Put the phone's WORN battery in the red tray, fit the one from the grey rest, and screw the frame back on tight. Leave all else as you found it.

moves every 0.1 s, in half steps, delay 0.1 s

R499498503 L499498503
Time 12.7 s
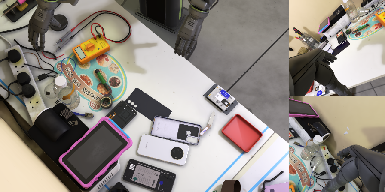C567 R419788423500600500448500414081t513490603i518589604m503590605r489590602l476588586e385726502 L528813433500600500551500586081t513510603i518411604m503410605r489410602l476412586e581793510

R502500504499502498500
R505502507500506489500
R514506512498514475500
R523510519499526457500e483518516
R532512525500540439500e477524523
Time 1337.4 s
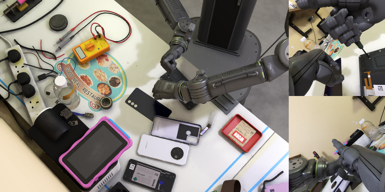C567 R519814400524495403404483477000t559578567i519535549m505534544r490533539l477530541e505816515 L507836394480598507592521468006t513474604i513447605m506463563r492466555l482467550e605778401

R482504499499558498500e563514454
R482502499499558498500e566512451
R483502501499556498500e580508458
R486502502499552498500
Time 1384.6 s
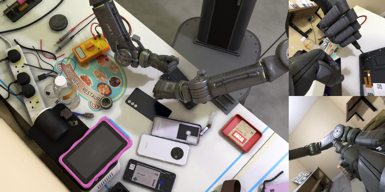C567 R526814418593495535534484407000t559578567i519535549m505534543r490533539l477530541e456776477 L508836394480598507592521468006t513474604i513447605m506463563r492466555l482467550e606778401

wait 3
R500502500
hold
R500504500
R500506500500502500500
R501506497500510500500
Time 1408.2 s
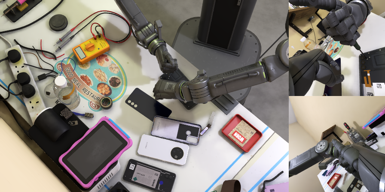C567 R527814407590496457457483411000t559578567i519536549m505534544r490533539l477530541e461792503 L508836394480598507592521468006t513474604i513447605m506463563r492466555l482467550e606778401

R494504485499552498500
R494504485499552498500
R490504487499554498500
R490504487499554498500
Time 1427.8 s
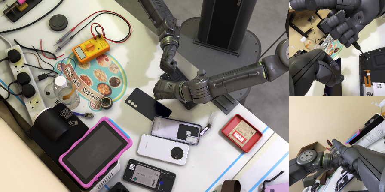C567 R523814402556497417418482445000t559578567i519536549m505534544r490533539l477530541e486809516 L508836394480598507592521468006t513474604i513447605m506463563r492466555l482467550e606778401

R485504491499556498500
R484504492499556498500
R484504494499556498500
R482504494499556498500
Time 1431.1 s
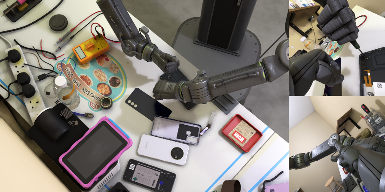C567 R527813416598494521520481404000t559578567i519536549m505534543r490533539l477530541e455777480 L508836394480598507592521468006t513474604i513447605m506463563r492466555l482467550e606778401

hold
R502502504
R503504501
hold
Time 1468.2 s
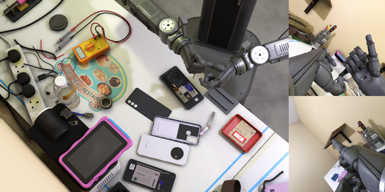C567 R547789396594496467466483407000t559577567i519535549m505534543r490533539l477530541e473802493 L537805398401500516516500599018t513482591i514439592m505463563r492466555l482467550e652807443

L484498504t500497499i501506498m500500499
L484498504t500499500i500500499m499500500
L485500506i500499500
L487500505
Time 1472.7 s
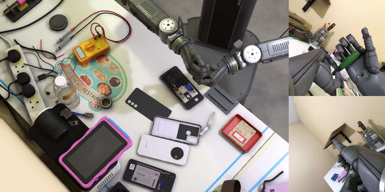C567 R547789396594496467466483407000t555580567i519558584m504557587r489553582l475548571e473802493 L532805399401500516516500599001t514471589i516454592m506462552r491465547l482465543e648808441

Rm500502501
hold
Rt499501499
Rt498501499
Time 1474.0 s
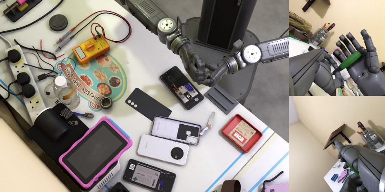C567 R545788395594496467466483407000t552581567i520568588m504570593r489566589l474557576e471800492 L532805399401500516516500599000t514471589i516455592m506462552r491464547l482465542e648807441

R473468468t502499500
R456468468
R435470475
R417480494500506500500 Lt502492497
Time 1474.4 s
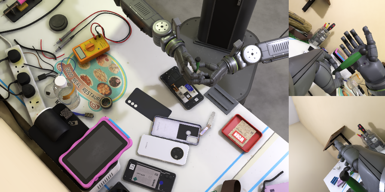C567 R540783390594496467467483407000t553581567i520568588m504570593r489566589l474557576e466795488 L532805398401500516516500599000t514471589i516455592m506462552r491464547l482465542e648807441

R405490516500510500500
R400504542500516500500
R398514558500518500500
R398520567500522500500
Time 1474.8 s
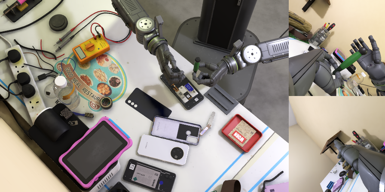C567 R523781393592496461461484409000t554580567i520568588m504570593r489566589l474557576e464795502 L532805399401500516516500599001t515472589i516455592m506462552r491464547l482465542e648807441

R402520567500522500500e527516610
R431514548e524510577
R465508525e514506540
Re509504511
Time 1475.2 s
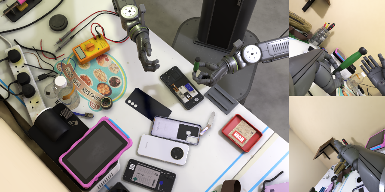C567 R508784402587497451452484414000t554580567i520568588m504570593r489566589l474557576e468797516 L532805399401500516516500599001t515472589i516455592m506462552r491464547l482465542e648807441

hold
Lt502492497i502510493
hold
R488500518500504500500
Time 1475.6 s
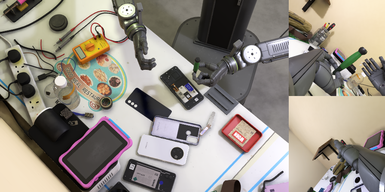C567 R507785402587496451451484414000t554580567i520568588m504570593r489566589l474557576e468797517 L532805399401500516516500599001t515472589i516455592m506462552r491464547l482465542e648807441

R465502545500510500500
R442504570500514500500e529496585
R431504583497516499500e538494597
R428504587497518499500e547494597
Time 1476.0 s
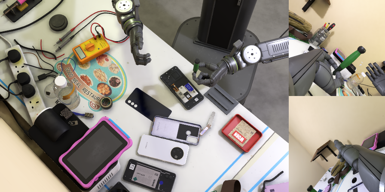C567 R500785410584496446446484417000t554580567i520568588m504570593r489566589l474557576e472796529 L532805399401500516516500599001t515472589i516455592m506462552r491464547l482465542e648807441

R427506585498518501500e554492592
R427504585500518500500e565496583
R427506585500516500500e574500573
R428506587499516498500e573500565
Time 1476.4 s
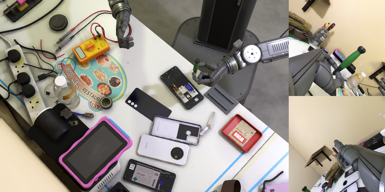C567 R487786424578496438438483423000t554580567i520568588m504570593r489566589l474557576e482795544 L532805399401500516516500599001t515472589i516455592m506462552r491464547l482465542e648807441

R426506587500518500500
R426506587500518500500e568498548
R426506587500518500500e569504536
R441504572499514498500e556506524
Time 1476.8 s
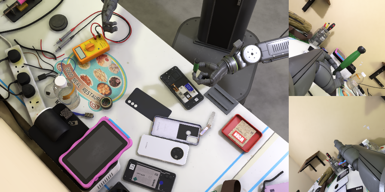C567 R474787439571497430430484430000t554580567i520568588m504570593r489566589l474557576e494794552 L532805399401500516516500599001t515472589i516455592m506462552r491464547l482465542e648808440

R467502544e533504512
R486500519e514502503
Re504502500
hold
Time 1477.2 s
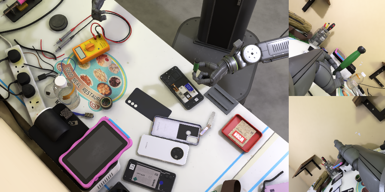C567 R468788446568496426427484434000t554580567i520568588m504570593r489566589l474557576e498795554 L532805399401500516516500599001t515472589i516455592m506462552r491464547l482465542e648807440

hold
hold
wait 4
B502496497
B506485489
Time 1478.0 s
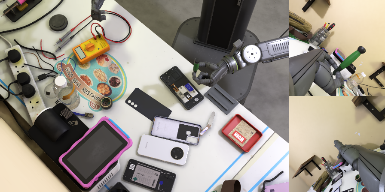C567 R468788446567496426427484434000t554580567i520568588m504570593r489566589l474557576e497795554 L531805399401500517517500599001t515472589i516455592m506462552r491464547l482465542e647808440

R500500500 B512470480
R491504499 B516459473
B518456470
B516462473
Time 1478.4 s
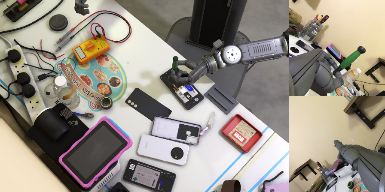C567 R446788454562496421422484440000t554580567i520568588m504570593r489566589l474557576e485795559 L506805402403500524524500597001t515472589i516455591m506462552r491464547l482465542e626808434

B511474482
R515494500499500503500
R516492502
hold
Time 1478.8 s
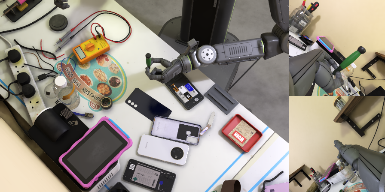C567 R438788458559496420420483442000t554580567i520568588m504570593r489566589l474557576e480795562 L497805404404500527527501596001t515472589i516455591m506462552r491464547l482465542e617808433

hold
hold
hold
hold
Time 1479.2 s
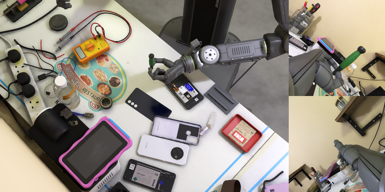C567 R438788458559496420420484442000t554580567i520568588m504570593r489566589l474557576e480795561 L496805404404500527527500596001t515472589i516455591m506462552r491464547l482465542e617808432

Lt501492498i503511492
R504498500
hold
hold
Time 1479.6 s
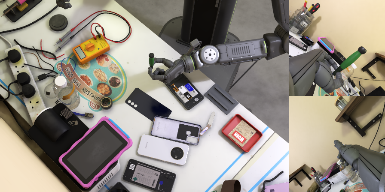C567 R438788457559496420420483442000t554580567i520568588m504570593r489566589l474557576e480795561 L497805404404500527527500596001t515473591i516456591m506462552r491464547l482465542e617808432

L480486510489516505500t501490496i502509494
L459472521480534509500
L444470528473548509500
L443476528472552505500
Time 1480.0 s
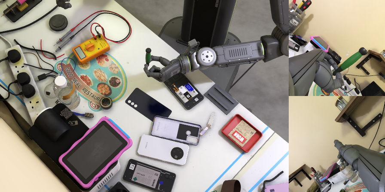C567 R438788458559496420420483442000t554580567i520568588m504570593r489566589l474557576e480795561 L491802407409499541541510591001t514473591i516456591m506462552r491464547l482465542e612807428

L444488528470552500500
L447500529468552492500
L451512529467550483500
L453520528467548477500
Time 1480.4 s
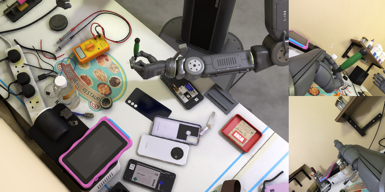C567 R438788457559496420420483442000t554580567i520568588m504570593r489566589l474557576e480795561 L482802413426511566567524571001t514473591i516456591m506462552r491464547l482465542e602802416

L457524522467544473500
L460524519465538467500e435410412
L463520515463534463500e433394413
L468518511460528461500e430384421
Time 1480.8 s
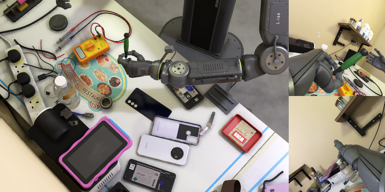C567 R438788457559496420420483442000t554580567i520568588m504570593r489566589l474557576e480795561 L475807417448537577585522548001t514473591i516456591m506462552r491464547l482465542e591788401

L470520506459524459500e424376432
L470520502457518459500e418370445
L472524495455512460500
L472526490453506459500
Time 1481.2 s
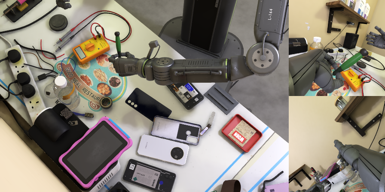C567 R438788457559496420420483442000t554580567i520568588m504570593r489566589l474557576e480795561 L470812418469565569594510532001t514473591i516456591m506462552r491464547l482465542e577767391

L474528485451500460500
L477530481450494463500
L479532476449490465500e366342552
L481534471447486468500t503489495i502508495e361358582
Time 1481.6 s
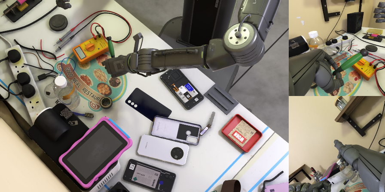C567 R438788457559496420420483442000t554580567i520568588m504570593r489566589l474557576e480795562 L466818414485587547594498533001t514473591i516456591m506462552r491464547l482465542e557741394

L482534468449484472500e393426571
L482536467449482476500e434494545
L480538467447478481500e465544521
L480538467446476486500e475568513
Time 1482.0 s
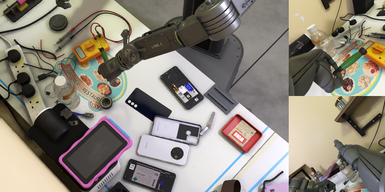C567 R438788458559496420420483442000t554580567i520568588m504570593r489566589l474557576e480795562 L463825408497598517590495543001t515472591i516455591m506462552r491464547l482465542e543734403

L486528478461480490500
L494514490479488496500
hold
hold
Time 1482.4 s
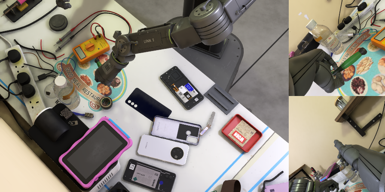C567 R438788458559496420420483442000t554580567i520568588m504570593r489566589l474557576e480795561 L460829404500600500586500551001t515472591i516455591m506462552r491464547l482465542e541740404

hold
L503500501
hold
L503510501
L503530501e506538498
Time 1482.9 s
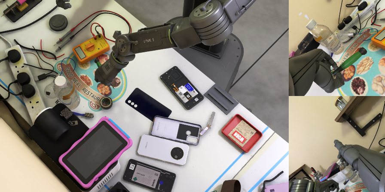C567 R438788457559496420420483442000t554580567i520568588m504570593r489566589l474557576e480795561 L460829404500600500586500551001t515472591i516455591m506462552r491464547l482465542e541741404

L503550501e506568498
L503562501e511580500
L503558501e508576503
L503546501e509560505
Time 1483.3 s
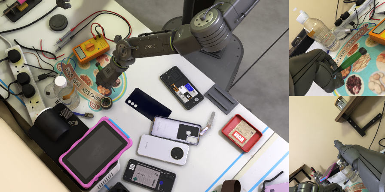C567 R438788457559496420420483442000t554580567i520568588m504570593r489566589l474557576e480795561 L460839404500600500586500551001t515472591i516455591m506462552r491464547l482465542e542753404

L503534501e507546506
L503528501e507536506
L503522501t501490495i502508496e504532505
L503516501e506528504
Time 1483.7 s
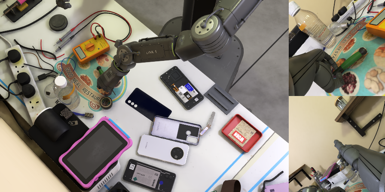C567 R438788458559496420420483442000t554580567i520568588m504570593r489566589l474557576e480795561 L460845404500600500586500551001t515472590i516455591m506462552r491464547l482465542e543760405

L503510501e505524502
L502506499e505520502
L503506501e505518502
hold
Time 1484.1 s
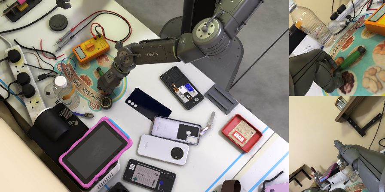C567 R438788457559496420420483442000t554580567i520568588m504570593r489566589l474557576e480795562 L460846404500600500586500551001t515472590i516455592m506462552r491464547l482465542e545763405

hold
hold
Lt501493497i502508495
Lt500497499i500503498e504510500
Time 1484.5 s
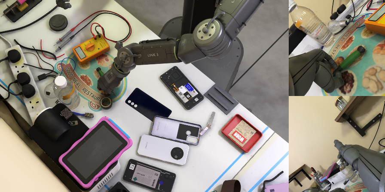C567 R438788458559496420420483442000t554580567i520568588m504570593r489566589l474557576e480795561 L460846404500600500586500551001t515472590i517455592m506462552r491464547l482465542e545764405

L503498501t500501500i499500500
Li498499500
Lt501502500i500498500
Lt500502500i499497500
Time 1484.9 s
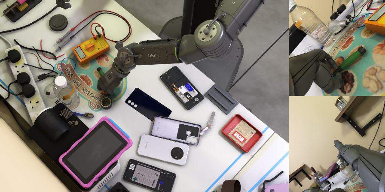C567 R438788457559496420420483442000t554580567i520568588m504570593r489566589l474557576e480795562 L460846404500600500586500551004t515474590i516453592m506462552r491464547l482465542e546765405

Lt500505500i499494500m500500501r500500501l500500501
Lt499510500i498485499m500501505r500501503l500501503
L503494501t499508500i498484499m500502506r500503504l501503503
L503488501t499503500m500501506r500501505l500501503e507504497
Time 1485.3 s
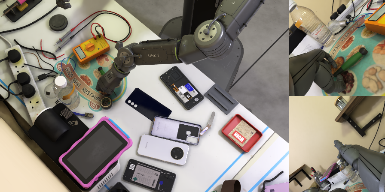C567 R438788457559496420420483442000t554580567i520568588m504570593r489566589l474557576e480795562 L460846404500600500586500551019t515483590i514440591m506463557r491466549l482466545e546765405

L503482501i500498500m499500505l501502503e513506495
L503476501i500503500r500501503e512504493
L502464499m500500502r500500502l501501502e515498489
L503450501m500500501r500500502e518494486
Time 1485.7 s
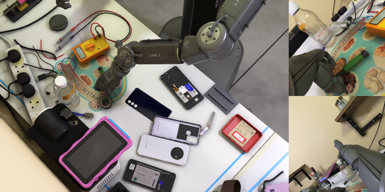C567 R438788457559496420420483442000t554580567i520568588m504570593r489566589l474557576e480795561 L460842404500600500586500551019t514482590i514439591m505464561r492467554l482468548e548765403

L503438501e519492483
L503434501r500500501l500499501e520494485
L503434501r500500501e518494486
L502438499e512488488
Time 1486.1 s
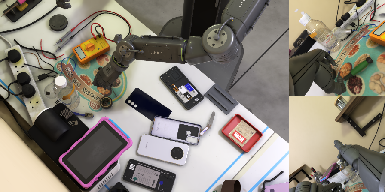C567 R438788457559496420420483442000t554580567i520568588m504570593r489566589l474557576e480795561 L460832404500600500586500551018t514482590i514439591m505464562r492466555l482467549e551764401

L503456501l500500501
hold
hold
hold
